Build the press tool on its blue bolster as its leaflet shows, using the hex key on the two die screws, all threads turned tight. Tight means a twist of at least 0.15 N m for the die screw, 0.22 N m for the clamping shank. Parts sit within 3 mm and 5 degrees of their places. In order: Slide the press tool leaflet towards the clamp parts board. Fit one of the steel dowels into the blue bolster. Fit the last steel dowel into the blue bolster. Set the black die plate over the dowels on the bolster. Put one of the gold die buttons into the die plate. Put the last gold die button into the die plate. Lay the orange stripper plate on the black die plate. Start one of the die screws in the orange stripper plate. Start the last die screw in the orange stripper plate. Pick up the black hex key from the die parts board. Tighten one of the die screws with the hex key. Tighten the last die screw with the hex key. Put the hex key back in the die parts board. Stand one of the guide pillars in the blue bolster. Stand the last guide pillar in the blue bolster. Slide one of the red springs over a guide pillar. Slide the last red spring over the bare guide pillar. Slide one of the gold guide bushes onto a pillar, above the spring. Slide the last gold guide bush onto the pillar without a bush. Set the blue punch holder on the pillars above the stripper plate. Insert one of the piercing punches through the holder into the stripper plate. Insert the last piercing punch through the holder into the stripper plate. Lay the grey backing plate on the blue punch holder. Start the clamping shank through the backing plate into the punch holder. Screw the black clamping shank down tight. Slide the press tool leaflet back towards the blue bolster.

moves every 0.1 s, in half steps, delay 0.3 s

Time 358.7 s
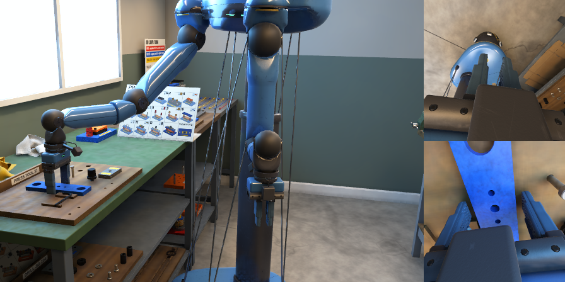C514 R372628569500600500520500598076e428561626 L537630513500600499401500490021e541593590

R500498500500500500490
R500498500500500500490
R500498500500500500490
hold
hold
hold
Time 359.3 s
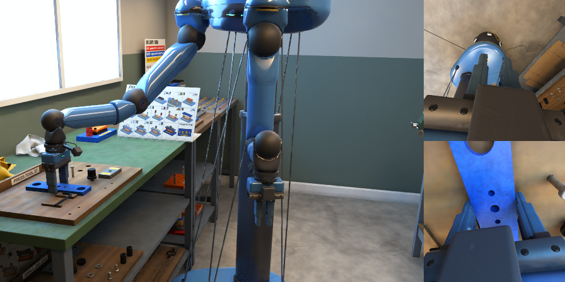C514 R372628570500600500520500598058e428561626 L537630513500600499401500490021e541593590

hold
R500488500
R500476504
R497450514499504502500
R495430527498508504500
R493416548495512506500
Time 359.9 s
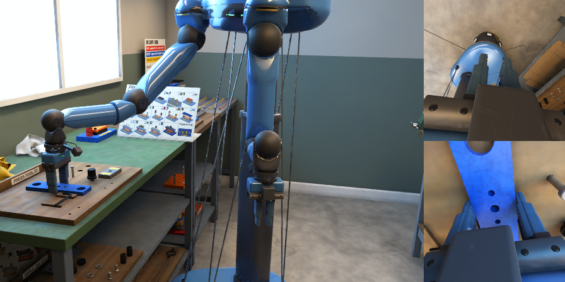C514 R372628570500600500520500598058e428561626 L537630512500600499401500490021e541594590

R490416567493514510500
R488430579492518511500
R485442585492520511500
R484454591492520511500
R482464594492522511500
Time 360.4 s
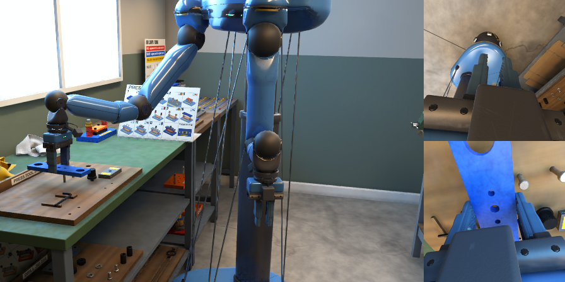C514 R370612579496600497528504596058e431569634 L537630512500600500401500490021e541593589

R485476598493524510500
R486488596494522508500
R488502587498520504500
R491512572500516500500
R495510549499510497500
